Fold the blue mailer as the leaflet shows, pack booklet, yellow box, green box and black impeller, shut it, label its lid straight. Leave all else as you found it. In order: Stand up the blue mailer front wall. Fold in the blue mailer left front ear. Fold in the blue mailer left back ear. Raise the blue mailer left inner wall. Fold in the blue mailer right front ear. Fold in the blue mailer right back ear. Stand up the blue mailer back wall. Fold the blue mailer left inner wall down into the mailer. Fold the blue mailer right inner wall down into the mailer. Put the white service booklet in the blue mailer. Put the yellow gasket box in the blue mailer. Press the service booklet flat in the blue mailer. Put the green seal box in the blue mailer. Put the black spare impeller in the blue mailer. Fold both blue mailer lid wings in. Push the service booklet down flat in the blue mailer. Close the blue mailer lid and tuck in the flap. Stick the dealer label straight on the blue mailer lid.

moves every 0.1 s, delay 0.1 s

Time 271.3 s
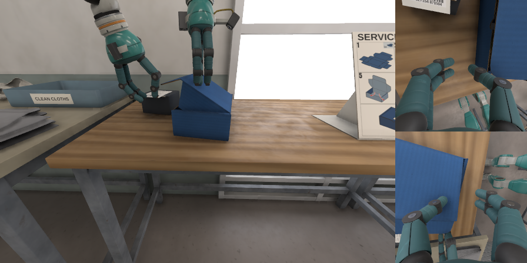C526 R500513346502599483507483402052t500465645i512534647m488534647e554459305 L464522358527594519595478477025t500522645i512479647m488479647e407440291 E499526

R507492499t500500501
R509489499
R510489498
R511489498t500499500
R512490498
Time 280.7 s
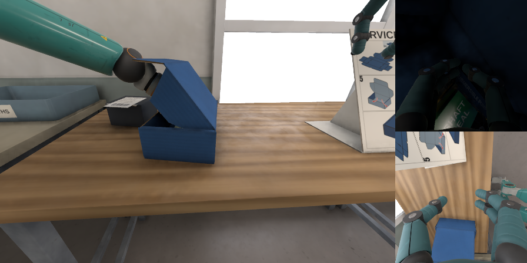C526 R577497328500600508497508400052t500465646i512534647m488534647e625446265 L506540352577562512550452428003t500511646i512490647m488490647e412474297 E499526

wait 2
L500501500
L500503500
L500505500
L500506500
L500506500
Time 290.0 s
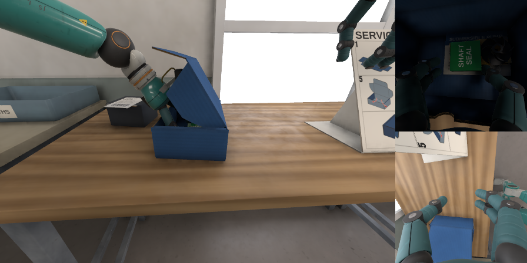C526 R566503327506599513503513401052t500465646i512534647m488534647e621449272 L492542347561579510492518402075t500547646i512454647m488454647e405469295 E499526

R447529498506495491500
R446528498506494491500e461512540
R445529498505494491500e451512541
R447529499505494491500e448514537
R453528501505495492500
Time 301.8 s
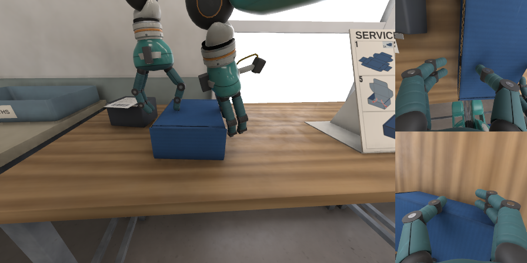C526 R518536338526592528521524405053t500464645i512534647m488534647e575468303 L476527348509600500600491497052t500535645i512465647m488466647e423442298 E499526

hold
L500502500t500497500
L501503499
L501505499
L501505500
L500504500t500499500
L500504500
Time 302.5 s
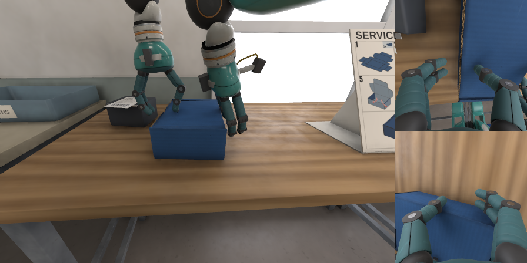C526 R518536338526592528521524405053t500464645i512534647m488534647e575468303 L477529348509600500600491497050t500533645i512465647m488466647e424443298 E499526

L500505500t500501500
L500506500
L500506500t500502501
hold
L500506500t500503502
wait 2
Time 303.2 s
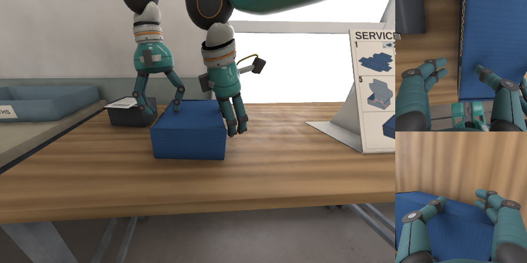C526 R518536338526592528521524405053t500464645i512534647m488534647e575468303 L477529348510600500599490496050t500533645i512465647m488466647e423443298 E499526

R503498501 L500505500t500504501
R506494500 L501503500t500500501i500504500m500503500
R509483500 L501499500t500497500i500503500
R511472500501502502500t500503500i500498500m500498500 L501493499t500492499i500506499m500506499
R509465501502510506500t500504500i500497500m500497500 L501484499t500487497i500509498m500509498
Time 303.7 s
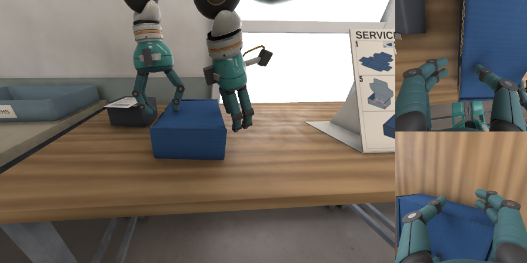C526 R522529338525592529519524405053t500464645i512534647m488534647e579464302 L477528347509600499600491497044t500531645i512469646m488469647e423442297 E499526

R506467500502518511500t500502500i500498500m500498500 L501476500t500499500i500503500m500503500
R503475501503528517500t500505499i500496499m500496499 L498473499502496501500
R501483502503537522500t500501500i500499500m500499500 L495473498504491501500m500498501
R500487503502542524500t500504500i500497500m500497500 L491480495507483502500
R500488503500544525500t500499500i500501500m500501500e519503492 L486488493510475502500t500498500i500502500m500502500
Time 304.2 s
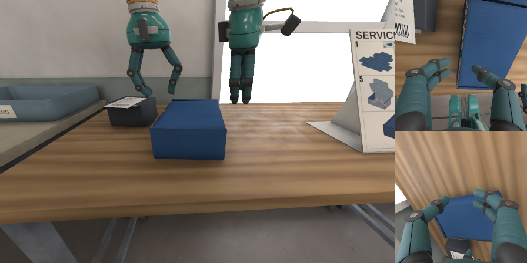C526 R523516339508597524457525413045t500469645i512531646m488531646e588462298 L474515346506600507599493510039t500529645i512472646m488472646e420432293 E499526

R500488502498545524500i500499500m500499500e518502492 L484493491512471501500t500496500
R500488502495546524500t500500501e517504492 L483496490513469500500t500498500e497470483
R501489503492545523500t500504500i500497500m500497500 L482498490514469499500t500496499i500503499m500504499e496476484
R501488504490545522500t500502500i500498500m500498500 L483497490515469498500t500498500i500503500m500503500e487489488
R500489502487545521500t500505499i500496500m500496500 L483498490516469496500t500497500i500502500m500502500e480500492
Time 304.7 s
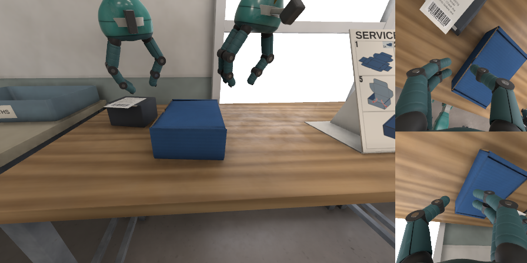C526 R523510340482597517404486477041t500471645i512529646m488529646e597464294 L465512342495594533579483559032t500525645i512475646m488476646e415420285 E499526

R499487503485544521500t500501500i500498500m500498500 L483497492517470494500t500500501i500502501e484500493
R500489503483543520500t500503500i500498500 L483498492517471492500t500496500i500502500m500503500
R501489503481542518500t500499500 L484498491517472491500t500498500i500502500
R500488503478541518500 L483498491518473490500t500497499m500502500
R499489502476541517500t500499500i500501500m500501500 L482499491519473489500t500493498i500506499m500504499
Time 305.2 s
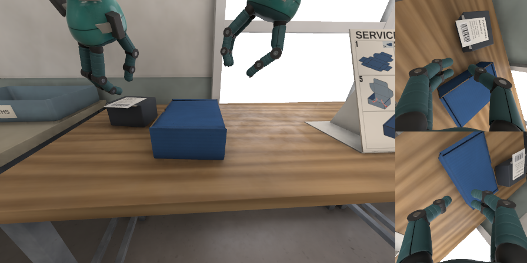C526 R522503342458590509430462560037t500472645i512527646m488527646e603467291 L455510338485581557536451579026t500522645i512477646m488479646e408420281 E499526

R500490502475539516500t500504500i500498500m500498500e508501494 L483499492519475488500t500499500i500501500m500500501
R500490503475536515500t500502500e507500495 L486498493518479488500t500496499i500503499m500503499
R500492502479527511500t500504499i500496499m500496499 L489499495514485490500t500503502i500500501m500500501
R500496501486517507500t500499500i500499500m500499500 L493500497509490494500t500502501
R500497501493508503500 L497499499504495497500
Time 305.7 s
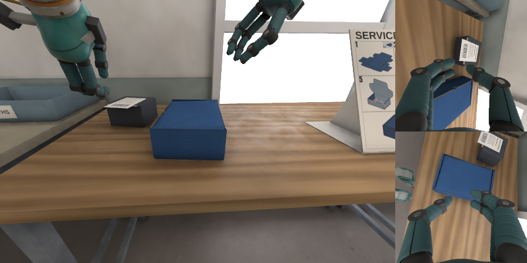C526 R522498343441581503483484597032t500475645i512524646m488524646e606468289 L448509335477566572499426567022t500520645i512480647m488480647e404425282 E499526

Ri500501501
R500500500500500500500
hold
L499502501
L498508504501500501500
L496515509503501501500e504510508
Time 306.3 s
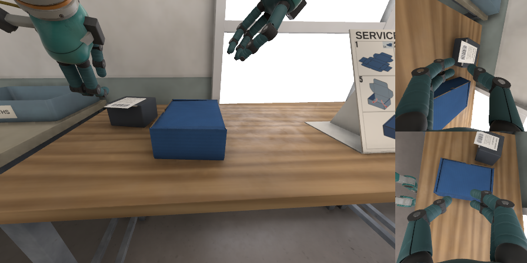C526 R522498343441581503485486598034t500474645i512525647m488525646e606468289 L448511335477565572498425566023t500521645i512480647m488480647e404426283 E499526

L493527516504501501500e505520513
L491536523506501501500e504530517
L491537524507501501500e505531517
Re500500500 L493530524507501501500e506526513
R500500499 L496520521505501501500e506521510
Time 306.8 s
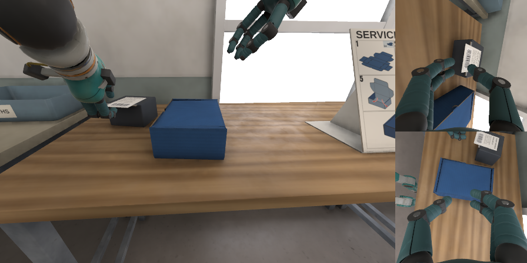C526 R522498343441581502485486598034t500474645i512525647m488525646e606468289 L444527347477557579500419558023t500521645i512480647m488480647e407440291 E499526

L498510520503501500500i500501500m500501500e504510505
L499506517501501500500t500496499i500504499m500504499
L500500516t500497500i500504500m500504500
L499502510500500500500t500495500i500505500m500505500
L499499506t500496499i500504499m500504499
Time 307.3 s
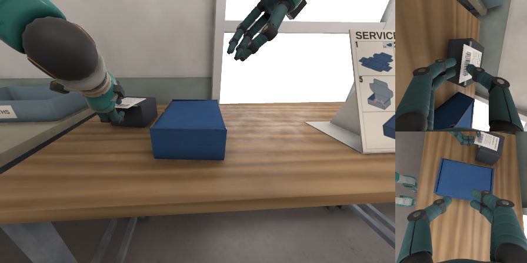C526 R522498343441581502485486598034t500474645i512525647m488525646e606468289 L443530356477554581501417556016t500517645i512484647m488484647e408443293 E499526

L500499503t500498500i500502500m500502500
R500500500 Lt500496499i500504499m500504499
Lt500501500i500499500m500499500
Lt500497499i500503499m500503499
Lt500499501i500502501m500502501
L500499499t500496499i500503499m500503499
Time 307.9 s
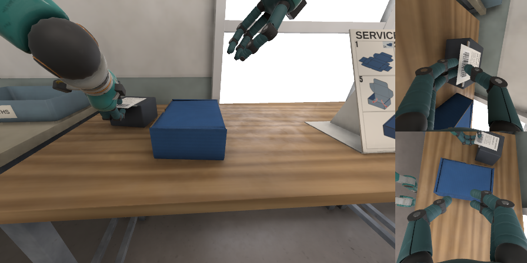C526 R522498343441581502485486598034t500474645i512525647m488525646e606468289 L443530357477554581501417556009t500514644i512487646m488487646e408443293 E499526

Lt500491496i500507497m500507497
Lt500499500i500501500m500501500
Lt500497499i500503499m500503499
Lt500493497i500507498m500506498
Lt500488494i500511496m500510496
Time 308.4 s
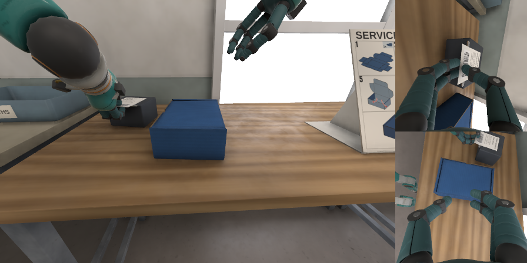C526 R522498343441581502485486598034t500474645i512525647m488525646e606468289 L443529356477554581501417556001t500509643i512491645m488492645e408443293 E499526

L500499501
L500498501t500489495i500510496
L500495501501500500500
L500493500
L500487500t500492497i500508497m500504499
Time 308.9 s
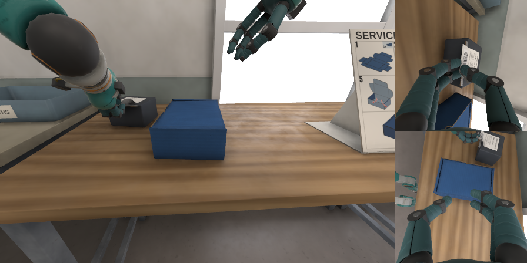C526 R522498343441581502485486598034t500474645i512525647m488525646e606468289 L443528357477553582501416555000t500506643i512493645m488496643e408442292 E499526

L500481499499500500500t500494498i500505498m500504499
L500476499497500500500t500495498i500503499
L501476498495500501500t500494497i500504499m500506497e491487490
L501480499496500501500
L500488500
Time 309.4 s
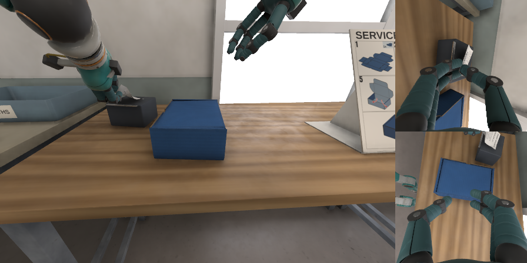C526 R522498343441581502485486598034t500474645i512525647m488525646e606468289 L443517356477557579501419559000t500506643i512495645m488495645e404435288 E499526

L500494500499500500500m500506498
hold
hold
Lt500493497
L500498500
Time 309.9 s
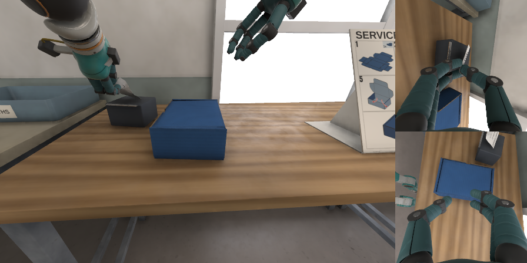C526 R522498343441581502485486598034t500474645i512525647m488525646e606468289 L443514356477558578501420560000t500506643i512495645m488495645e403434287 E499526

L501492497497500500500
L502483494494500501500
L506470490489501502500m500507497
L511462486485505501500e499467480
L522465486483514501500t500492497i500505498m500508497
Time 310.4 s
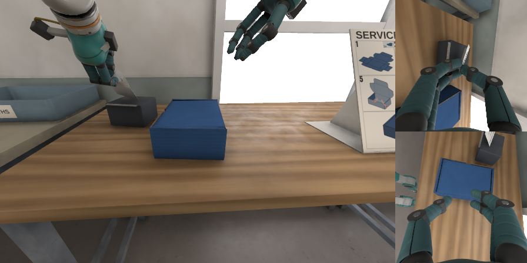C526 R522498343441581502485486598034t500474645i512525647m488525646e606468289 L445505352477567571504428569000t500506643i512495645m488495645e402424281 E499526

L533475487482524500500
L542486490483533499500t500493497m500507497
L548493492486538498500m500508496
L550501493490541496500t500491495i500507497m500509495
L550507493493542494500t500489494i500508497m500510495e500516511
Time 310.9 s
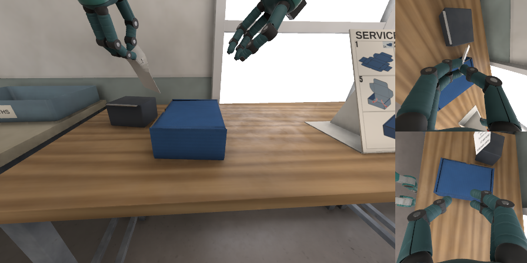C526 R522498343441581502485486598034t500474645i512525647m488525646e606468289 L467496346511585551545450574000t500506644i512495645m488495645e401421278 E499526

L547510494495540492500e501522515
L544510495498538492500t500488494i500509497m500511495
L533508497500529493500
L522507497500519495500t500490496i500506498m500509496
L510503498500509497500t500492496i500505498m500508496
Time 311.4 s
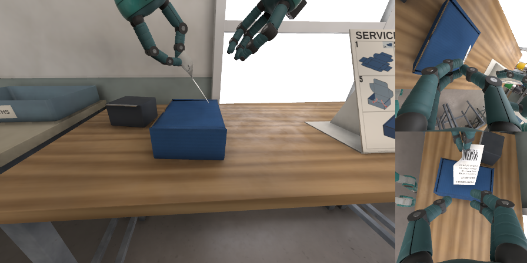C526 R522498343441581502485486598034t500474645i512525647m488525646e606468288 L490500342547584527575446537000t500505644i512496645m488496645e403434286 E499526

L503501499t500493497i500504498m500507497
hold
Lt500492496i500506497m500508496
hold
hold
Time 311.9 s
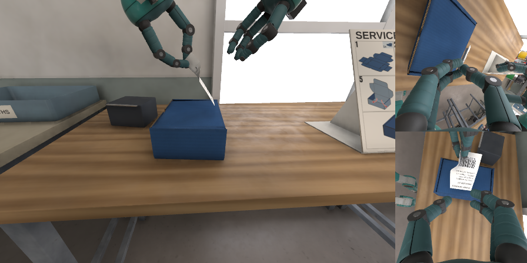C526 R522498343441581502485486598034t500474645i512525647m488525646e606468289 L492501342550583524576444533000t500505644i512495645m488496645e402435287 E499526

L499506500500501499500
L498512500
L497519500499501498500
L495523499499502497500
L492524500
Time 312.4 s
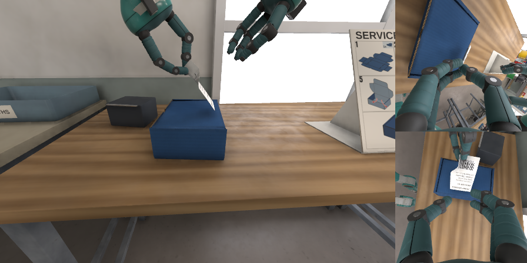C526 R522498343441581502485486598034t500474645i512525647m488525646e606468289 L491507342552582523575443532000t500505644i512495645m488496645e400440287 E499526

L491520500500501499500
L493513500
L495508500
L497503500i500505498
L499501500
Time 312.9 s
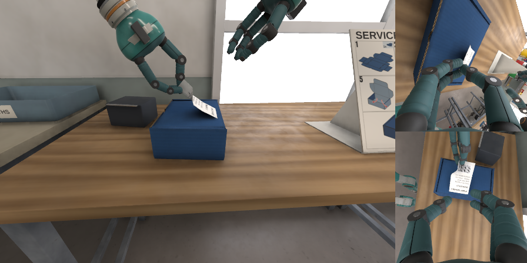C526 R522498343441581502485486598034t500474645i512525647m488525646e606468289 L487515342554581522575442531000t500505644i512495645m488496645e398444287 E499526

hold
hold
hold
R496504500500500498500 L499501500
R490510500500500495500 L498503500
